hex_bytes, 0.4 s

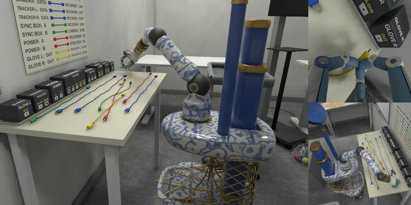R -215 314 1577, -65 74 17, -13 -33 93, 1, tips 0 -10 133, 5 3 130, -8 6 133. Base. Camera 1156, 0 35 94, 100 -1 0

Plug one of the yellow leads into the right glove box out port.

84182884880081E7E7FFF80080080081980080D7F380080D800800800
